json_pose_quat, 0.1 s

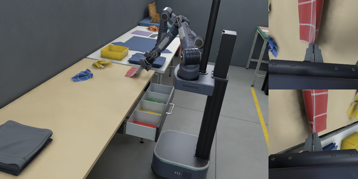R 506 -255 854, 59 5 -80, 80 6 60, 3. L 489 -40 854, 60 4 -80, -80 -6 -60, 2. Base. Camera -50 1929 1633, 25 -87 -42, -95 -31 8
{"right": {"position": [0.506, -0.255, 0.854], "rotation": [0.210, 0.645, 0.696, 0.234], "gripper": 0.003}, "left": {"position": [0.489, -0.040, 0.854], "rotation": [0.228, -0.695, 0.647, -0.217], "gripper": 0.002}, "base": [0.000, 0.000, 0.000]}

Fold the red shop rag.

{"right": {"position": [0.499, -0.256, 0.848], "rotation": [0.228, 0.638, 0.690, 0.254], "gripper": 0.005}, "left": {"position": [0.483, -0.041, 0.848], "rotation": [0.247, -0.688, 0.641, -0.233], "gripper": 0.000}}
